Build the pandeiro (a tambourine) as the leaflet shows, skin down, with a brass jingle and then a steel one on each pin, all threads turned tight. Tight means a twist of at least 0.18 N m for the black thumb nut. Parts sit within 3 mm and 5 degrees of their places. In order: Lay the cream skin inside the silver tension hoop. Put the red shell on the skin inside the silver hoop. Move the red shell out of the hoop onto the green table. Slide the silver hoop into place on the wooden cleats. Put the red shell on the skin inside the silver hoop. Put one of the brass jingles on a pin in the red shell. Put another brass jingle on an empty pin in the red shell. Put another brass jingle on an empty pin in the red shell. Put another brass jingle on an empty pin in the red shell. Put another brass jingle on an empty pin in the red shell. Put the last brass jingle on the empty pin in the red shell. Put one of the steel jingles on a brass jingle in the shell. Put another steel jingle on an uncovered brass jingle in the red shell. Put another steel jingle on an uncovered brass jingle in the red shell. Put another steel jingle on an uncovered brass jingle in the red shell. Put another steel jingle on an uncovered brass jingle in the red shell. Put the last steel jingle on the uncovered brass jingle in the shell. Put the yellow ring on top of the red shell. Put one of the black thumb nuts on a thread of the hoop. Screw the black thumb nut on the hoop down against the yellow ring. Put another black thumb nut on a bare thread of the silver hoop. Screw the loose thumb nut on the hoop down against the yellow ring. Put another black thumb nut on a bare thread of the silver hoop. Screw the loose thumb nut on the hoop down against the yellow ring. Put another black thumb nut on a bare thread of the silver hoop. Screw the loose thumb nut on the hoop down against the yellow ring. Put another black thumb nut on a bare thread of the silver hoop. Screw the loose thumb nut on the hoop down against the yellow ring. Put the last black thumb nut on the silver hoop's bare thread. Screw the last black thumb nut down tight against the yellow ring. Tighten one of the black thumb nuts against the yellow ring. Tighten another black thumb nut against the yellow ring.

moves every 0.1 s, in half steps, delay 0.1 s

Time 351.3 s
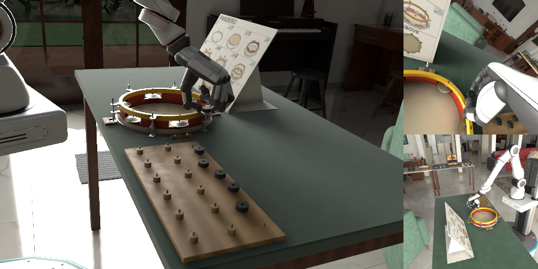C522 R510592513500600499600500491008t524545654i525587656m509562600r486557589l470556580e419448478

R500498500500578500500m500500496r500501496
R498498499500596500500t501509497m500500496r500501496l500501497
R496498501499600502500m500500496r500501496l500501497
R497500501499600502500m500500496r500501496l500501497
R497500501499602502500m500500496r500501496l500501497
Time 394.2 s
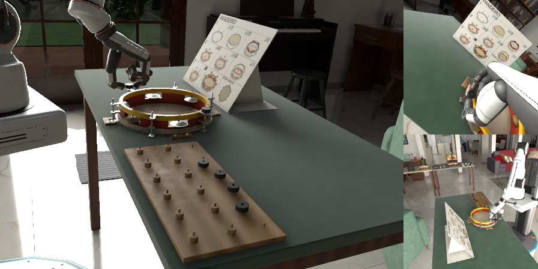C522 R450592560500600499586501552013t525542655i525591657m508561605r486557594l470556584e399445481

Rt500504500i500495500
Rt500500499i500498499
Rt500503497i500495497m500500497r500501497l500500498
Rt500507496i501492495m500499495r500500496l501500496
Rt501508497r500500496
R501498498500504500500t501509497i502491496m500500495r500500496l501501496
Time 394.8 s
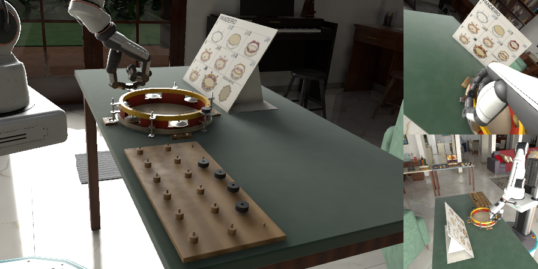C522 R450592560500600499586501552008t525545654i525587656m509561601r486557590l470556581e399445481

R501496498501534498500m500500495r500500496l501501496
R501496498503572499500r500501496
R499498497500592500500i501492497m500500496r500501496l500501497
R499498497497596501500m500500496r500501496l500501497
R496498499497598501500
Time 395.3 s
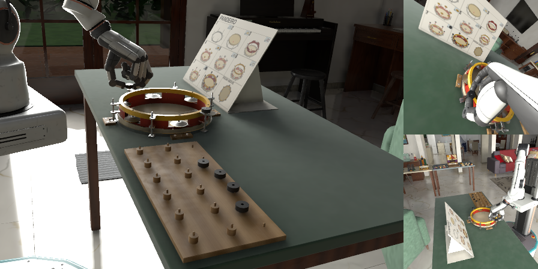C522 R450591559500600500600500490008t524544655i525586656m509561594r486558584l470558576e399448493

R496498499499598502500m500501496r500501496l500501497
R498498499499596502500
R498498499497598501500
R498498499497600501500m500502498r499502499l500501499
R498498499499600502500
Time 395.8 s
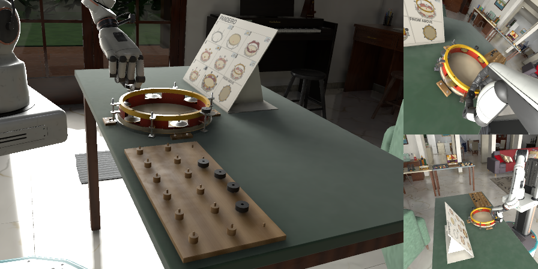C522 R449591559501600500550499414009t524544654i525586657m509563590r486559580l469559573e405459511

R499498502501598503500
R499498502501598503500r500502499
R500498500501596503500
R502498501501598503500
R502498501501598503500
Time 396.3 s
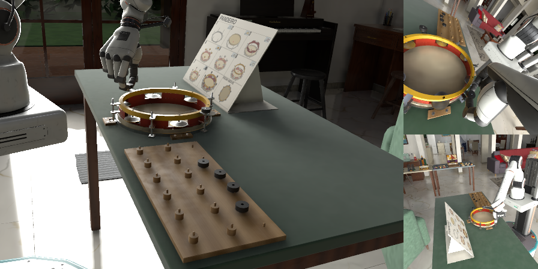C522 R448592560501600499460500408009t524545654i525586657m509564589r486561579l469560572e418467517

R502498501501594503500
R502498501501564503500
R503498499502526501500
hold
R501498498502500501500
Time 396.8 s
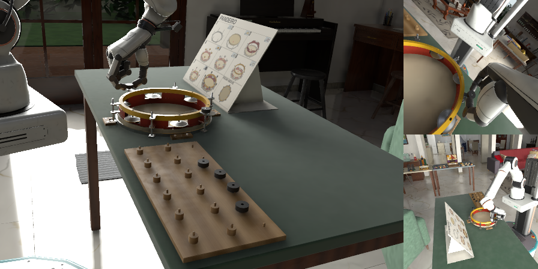C522 R448592560501600499423500437009t524545654i525586657m509564589r486561579l469560572e424468515

Rt502507497i501493497
R501498498502496501500t501503499i501497499
R501498498502492501500t500499500i500501500
R501498498500480500500
R499498497500464500500t500498500i500501500
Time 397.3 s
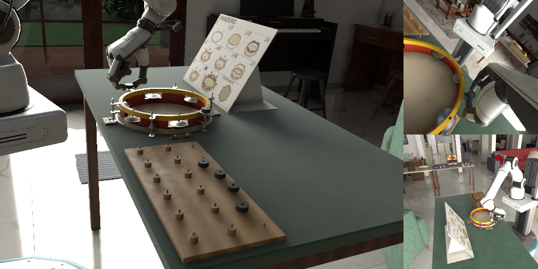C522 R449592560500600500428500431011t524544654i525588657m509564589r486561579l469560572e424468515

R497498497500438500500t500497500i500501500
R499498496501412498500t500497500i500502500
R499498496499398497500t500499500
R498498493499396497500i499502499m500498507r500500504l500500503
R500498494499396497500m500499508r500499506l501497507
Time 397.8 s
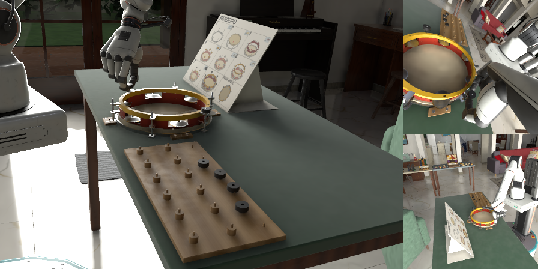C522 R449592560499600501500501400015t524541654i525591657m509564590r486561580l469560573e413464516

R501498496499394497500m500499508r500497510l502495507
R501498496499396497500m500500508l501497507
R502496494499396497500m500499507r500500504l500500504
R501496496501398498500m500500503r500500503l500500504
R501498496501398498500m500500503
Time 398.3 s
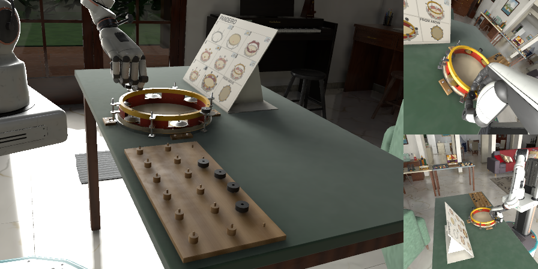C522 R449592560499600499584500446014t524541654i524592656m509562603r486559590l469556582e401453503

R501498496501396498500r500499502
R501496498503396499500r500499502
R501496498503400499500
R501498496503408499500m500500501
R499500496502430501500t500501500
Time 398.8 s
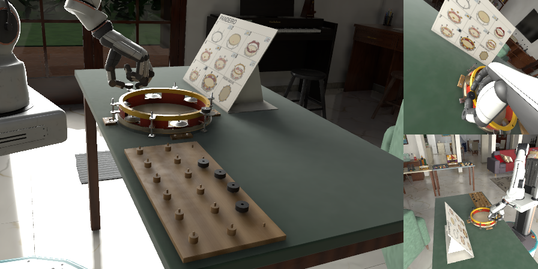C522 R450591560500600498592500539015t524541655i524592656m509562604r486557593l469555584e399445484

R498500493502468501500
hold
R499496497502500501500
hold
hold
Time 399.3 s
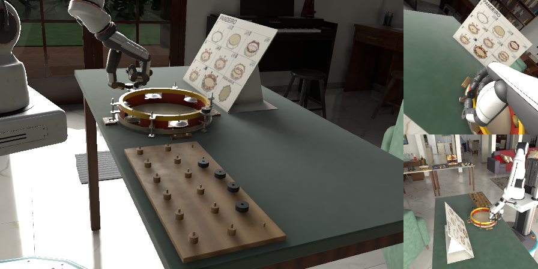C522 R450591559500600499585501552014t524542654i524592656m509562605r486557593l469555584e399445481

Rt500504500i501495500
hold
Rt500504500
Rt500498500i500495500
Rt500500499i500498499
Rt500504498i500496498m500500497r500500497l501501497
R501500498t501509496i501493496m500500495r500500496l501501496
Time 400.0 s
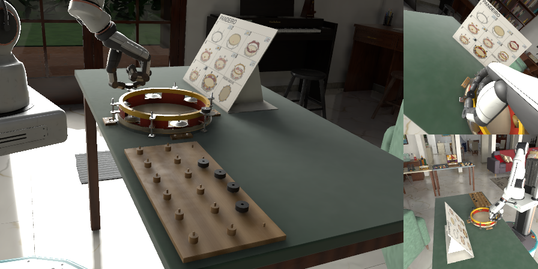C522 R450591559500600499585501552009t524544654i525587656m509562604r486557593l470555584e399445481

Rt501508497r500500496
R500498500500522500500t501509497i502492497m500500495r500500496l501501496
R501498498500560500500i501492497m500500496r500500496
R499498497500584500500m500500496r500501496l501501497
R496500499500596500500m500500496r500501496l500501497
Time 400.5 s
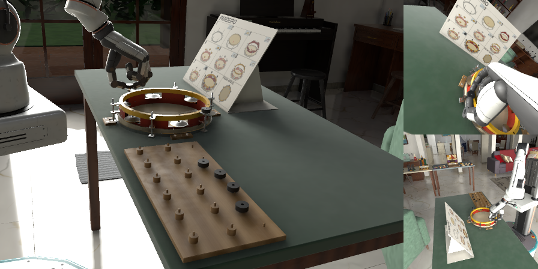C522 R450591559500600500599500516007t524545654i525585656m509562597r486558586l470557578e398446487

R496500499498598499500m500500496r499501496l500501497
R496500499497598501500m500500496r499501496l500501497
R498500499499596502500m500501496r499501497l500501497
R498500499499598502500
R498500499497598501500m500502498r500502498
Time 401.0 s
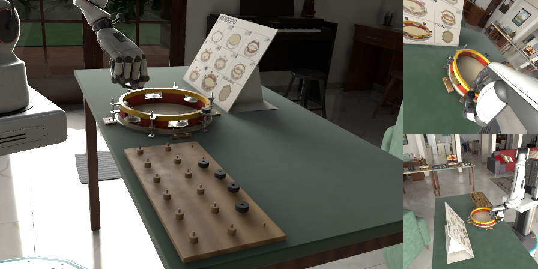C522 R449591559501600501572500431008t524545654i525585656m509563590r486559581l469559573e402455506

R497500501499600504500
R499500502499600504500
R500500500499598502500
R500500500501596503500
R500498500501596503500
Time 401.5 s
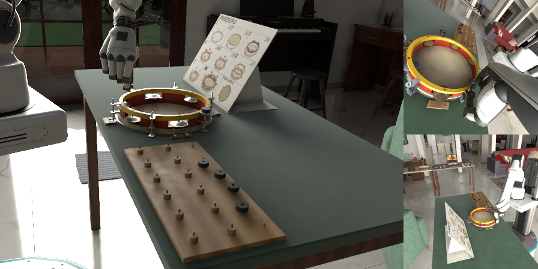C522 R448592560501600499486500401008t524545654i525585656m509564589r486560580l469559573e414466517

R502498501501598503500
R502500501501598503500
R502498501502580501500
R503498499502540501500
R501498498503510503500
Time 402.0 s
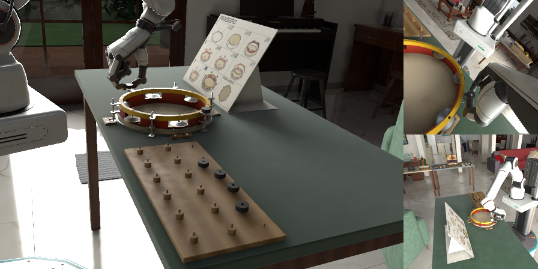C522 R448592560501600498423500436008t524545654i525585656m509564589r486560580l469559573e424468515

hold
R501498498502500501500
Rt501505498i501496498
R501498498500494500500t500501500i500499500
R501500498500484500500t500499500i500501500
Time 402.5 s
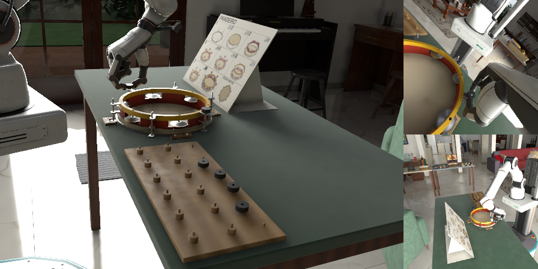C522 R448592561500600499424499435009t524545654i525586656m509564589r486560580l469559573e424468515

R499500496500470500500t500498500i500501500
R499500496500448500500t500497500i500501500
R499500496501422498500t500497500i500502500
R497498495501404498500t500497500i500502499
R497496495498396499500t500499500i500502499
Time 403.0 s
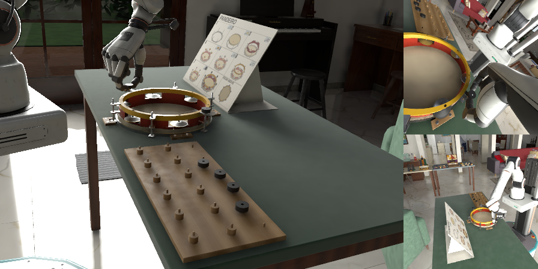C522 R448592560499600501473500404014t524541654i525589656m509564589r486560580l469559573e417466517

R499498496499394497500m500499505r500498503l501498503
R501498496499394497500i499502500m500498510r500499505l500498505
R501496496499396497500i500501501m500497511r500499505
R501496496501396498500i500501501m500500508r500498509l501498507
R501498496501396498500t501500501m500500506r500498507l501499506
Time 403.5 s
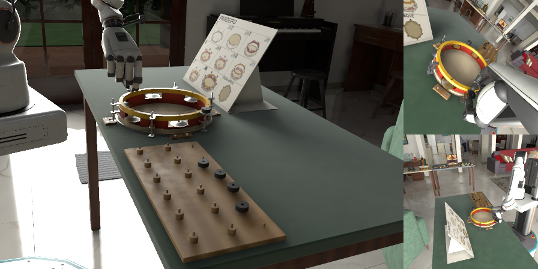C522 R449592560499600500567501426014t524541654i525592656m509561601r486558587l469556578e403456508

R501498496501396498500r500499507l501499506
R501498496501398498500r500500503
R501496498501398498500
R501496498503398499500
R501498498503402499500
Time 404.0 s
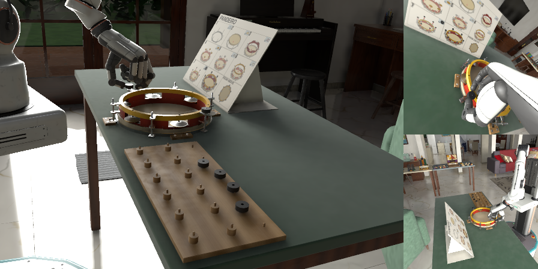C522 R450592560499600498599501515014t525541655i525592657m509562604r486557593l470555584e399447488

R499498496503418499500m500500501
R497498495502454501500
hold
R499498497502498501500
R501498498
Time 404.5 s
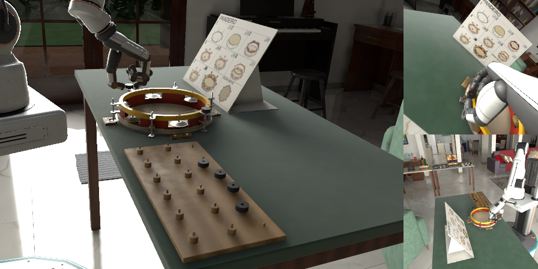C522 R450592560500600498585501552014t525541655i525592657m509561605r486557593l470555584e399445481

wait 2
Ri500499500
Rt499505500i500495500
hold
Rt500504500i501495500
Rt501498500i501495500
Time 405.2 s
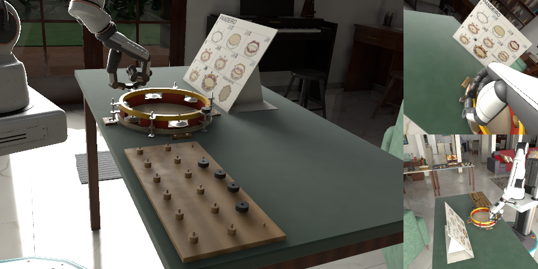C522 R450592560500600499585501552009t524544655i525588657m509561605r486557593l470555584e399445481

Rt500499499i500499499
Rt500503498i500496498m500500498r500500499l500500499
Rt501507497i501493496m500499495r500500496l501500496
Rt501508497i501492496l501501496
R501498498501524498500m500500495r500500496l501501496
R501498498503560499500t501509497i502491496m500500495r500500496l501501496
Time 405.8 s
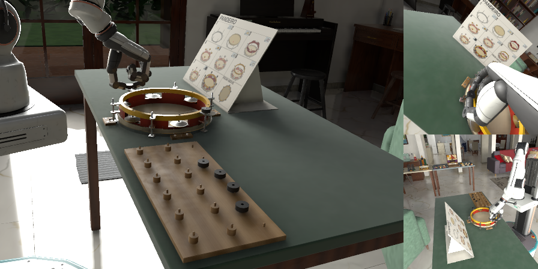C522 R450592559500600499589500546007t525545654i525585656m509561600r486557589l470556580e399445482

R499498497500584500500r500500496
R497498497499596502500m500500496r500501496l500501497
R496498499497598501500m500500496r500501496l500501497
R496498499497598501500
R496500499497598501500i501492497m500501496r499501496l500501497
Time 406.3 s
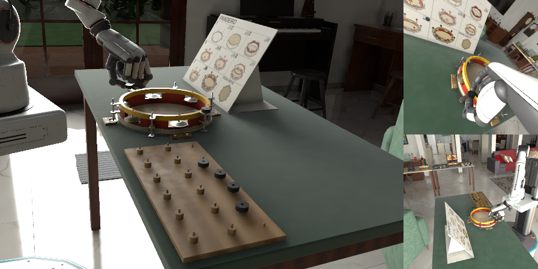C522 R449592559500600500592500461007t524545655i526585656m509561593r486558583l470558575e400451499

R498498499499598502500
R497498501499598502500
R497500501499598502500i501492496m500502498r500502499l500501499
R499500502499598502500
R500498500499598502500
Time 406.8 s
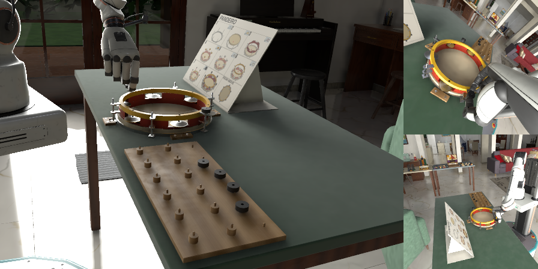C522 R449592560501600500523500403008t524545655i525585657m509564589r486560580l469559573e409462515

R500500500501598503500r499502499
R501500503501598503500
R502498501501598503500
R502498501501598503500
R502498501503580503500
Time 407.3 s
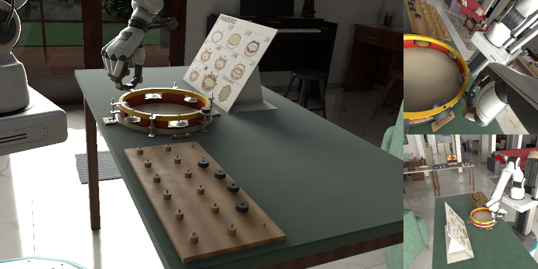C522 R448592560501600498435499424008t524545654i525585656m509564589r485561579l469559572e422468516

R503498499503540503500
R501498498502510501500
R501498498
R501498498502500501500
R501498498502498501500t501505498i501495498
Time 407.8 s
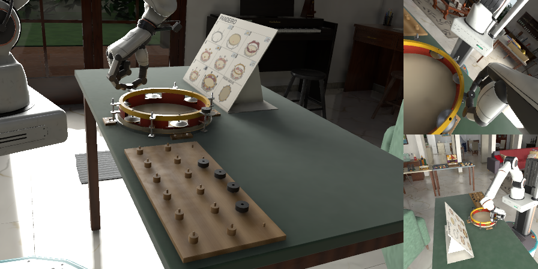C522 R448592560500600499423500437008t524545654i525585656m509564589r485561579l469559572e424468515

R501498498500494500500t500501500i500499500
R501498498500484500500t500499500i500501500
R501498496500472500500t500498500i500501500
R499498496500450500500t500497500i500501500
R497500495500422500500t500497500i500502500
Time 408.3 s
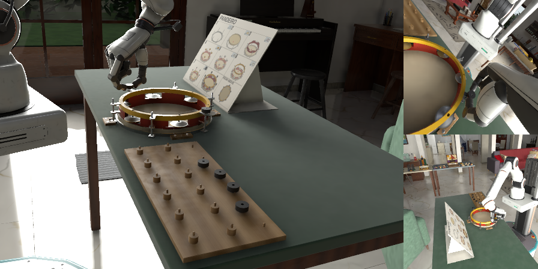C522 R449592560500600500440500420011t524543655i525588657m509564589r485561579l469559572e422468516

R497500495501402498500t500497500i500503499
R499498496501396498500i500503499
R499496496499396497500t500499500m500499502r500499501l500499501
R501496496499396497500t500501500m500499508r501496504l501497504
R501498496499394497500m500499508r501497509l501496506
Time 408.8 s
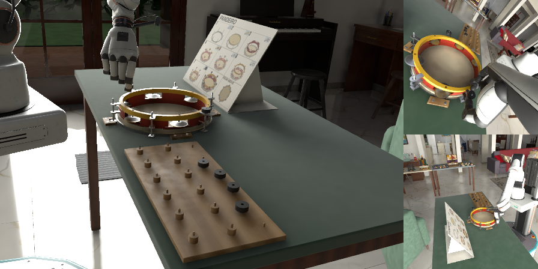C522 R449592560499600500532501405015t524540655i525591656m509563592r486559581l469558574e408461514

R501498496499394497500m500500509r500498508l501498507
R501496496501396498500m500499508l501499505
R501496496501396498500r500500503l500501504
R501498496501398498500r500500503l501500502
R501498498503396499500m499500502r500500503l501500503
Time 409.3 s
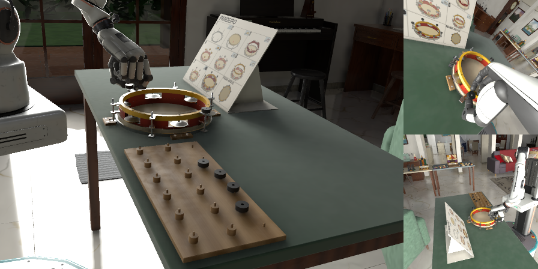C522 R450592560499600498597501476014t524541655i525591656m509562603r486557590l469556582e399450497

R503498497503398499500
R501496496503404499500m500500501l500500501
R499498497503418499500r500500501
R497498495502452501500
hold
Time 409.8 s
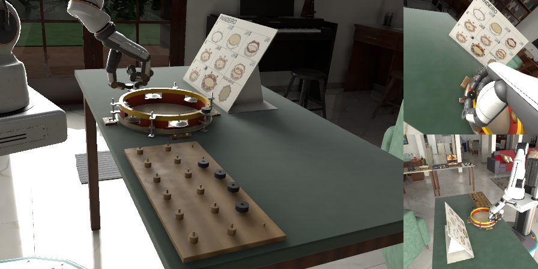C522 R450592559500600498586501552014t524541655i525591656m509561605r486557593l470556584e399445481

Rl501500501
hold
Rt500503500i500497500m500500501r500500501
Rt500505500i500496500
Ri500495500
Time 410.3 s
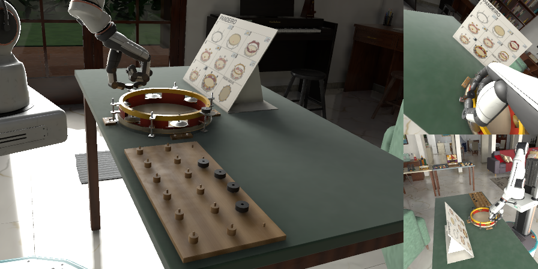C522 R450592559500600499585501552010t524544655i525589656m509561605r486557594l470556585e399445481

Rt500499500i500495500
Rt500500499i500499499
Rt501504498i501496498m500501497r500500497l500500497
Rt501506497i501495497m500499495r500500496l501500496
Rt500503499i500498499m500500495r500500496
R501498498500508500500t500504499i500497499m500500495r500500496l501501496
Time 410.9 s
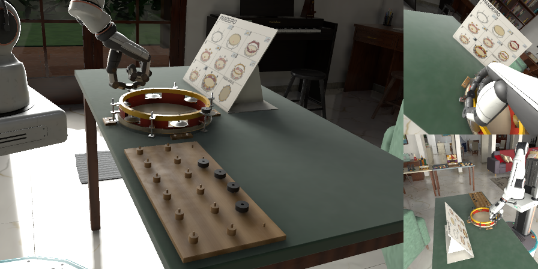C522 R450592559500600499585501552008t524545654i525587656m509561601r486557590l470556581e399445481

R501498498503542499500m500500495r500500496
R501498498503574499500m500500496r500500496l500501497
R498500499500590500500t501505498i501496498m500500496r500501496l500501497
R496500499497596501500t501507498i501495498m500500496r499501496l500501497
R496500499497598501500t501508497m500500496r499501496l500501497
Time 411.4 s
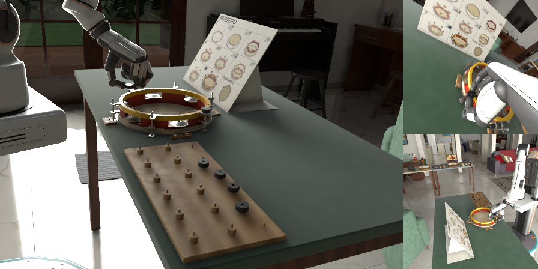C522 R449591559500600501599500488009t524544655i525586656m509562594r486558584l470557576e399448493

R498500499497598501500t501508497i501494497m500501496r499501497l500501497
R498500499497598501500t501509497i501493497r500501497
R498500499499598504500m500502498r500502498l500501498
R498500499499598504500t501510497i501492497
R500500500499598502500r499502499
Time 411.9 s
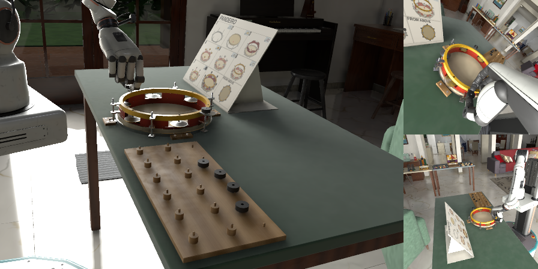C522 R449592559500600500549500413008t524545655i525586656m509564589r486560580l469559572e405459511

R500500500499598502500
R500500500501598503500
R500500500501600503500
R500500500501598503500
R502500501501598503500
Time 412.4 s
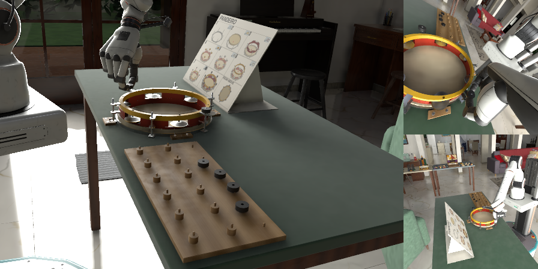C522 R448592560501600499459500409008t524546655i525586656m509564589r485560580l469559572e418467517

R503498499501594503500
R503500499501562503500
hold
hold
R499498497502496501500t501507497i501493497
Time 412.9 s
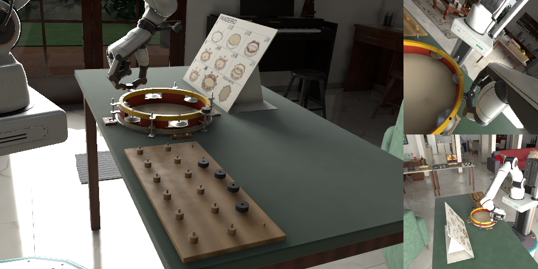C522 R448592561500600499423499436008t524546655i525586656m509564589r485560580l469559572e425468515

R499498497502490501500t500503499i500497499
R499500496502476501500t500499500i500501500
R499500496501460498500
R499500496501432498500t500498500i500502500
R499498496500408500500t500498500i500502500
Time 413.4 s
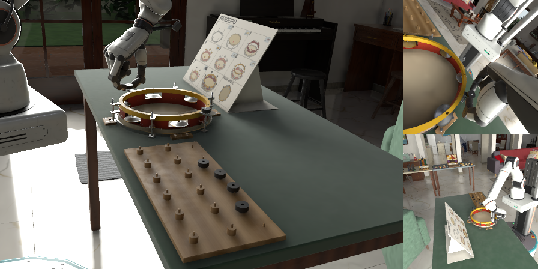C522 R448592560500600500448500415011t524544655i525588657m509564589r485560580l469559572e420468517

R499498496498396499500t500497500i500503500
R501498496499396497500t499497500
R499498496499396497500t500498500
R501496496501396498500t500500499m500499506r501500504l499500503
R501496496501396496500t500501500
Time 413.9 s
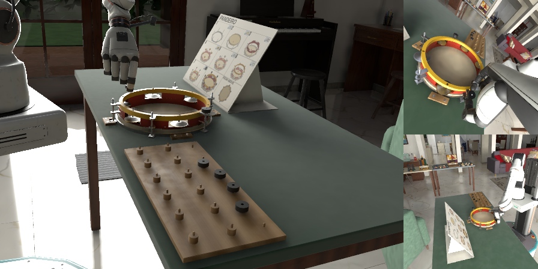C522 R448592559498600500544500410015t524540655i525591656m509563590r486560580l468559573e406460512

R503498497501396496500i500501500m500499505r501499502l500499502
R503498499501396498500m500499504r499499503l501500502
R503496499501396498500m500499504l501500502
R503498499501396498500m500500505r499500504l501500502
R503498499503398499500m500500504r500500503l502497505
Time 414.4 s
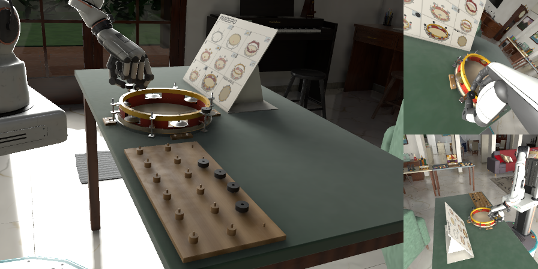C522 R450592560499600498599501488014t524541655i525592656m509562599r485559586l468559577e399449494

R503496499503402499500r500500503
R501496498503408499500r500499502
R499498497503438499500r500499502
R497498495502474501500l500500501
Rm500500501r500499502l500500501
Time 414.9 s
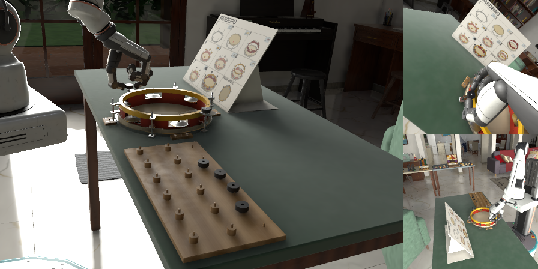C522 R450592560500600498585501552014t524541655i525592656m509562601r486558590l470556581e399445481

R501498498m500500503r500499502l500500502
Rt500501500i500499500m499500504r500499504l501500503
Rt500505500i500495500
hold
Ri500495500
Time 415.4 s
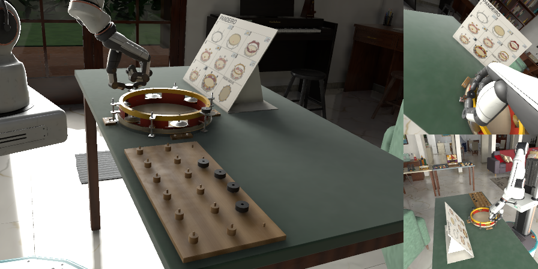C522 R450592559500600499585501552010t524544655i525589657m508561605r486557594l470556585e399445481

Rt500499499i500499499
Rt501502498i501496498m500500498r500500498l500500498
Rt501506497i501493497m501500495r500500496l500500496
Rt501508497i501492497r500500496l501500496
Ri501493497m500500495r500500496l501501496
R501498498502526501500t501509497i502492497m500500495r500500496l501501496
R501496498502564501500r500501496
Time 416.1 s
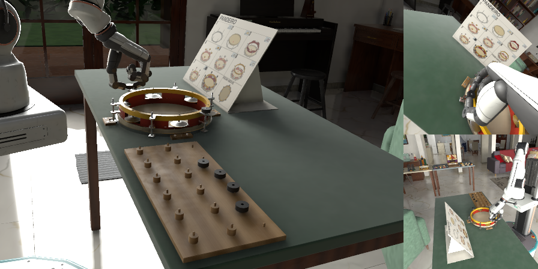C522 R450592559500600499587501549008t525545654i525587656m509561599r486557589l470556580e399445482

R501498498500586500500i501492497m500500496r500501496l500501497
R499498497498596499500m500500496r500501496l500501497
R496498499497598501500
R496500499497598501500m500501496r500501496l500501497
R498500499497598501500
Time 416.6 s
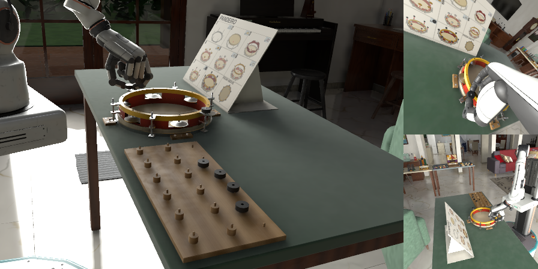C522 R449592559500600500595500468008t524544655i525586656m509562593r486558583l470558575e400451500

R498498499499598502500
R498498499499598502500t502510496m500502498r499502498l500501499
R498500499499600502500
R497500501499598502500
R500498500501596504500
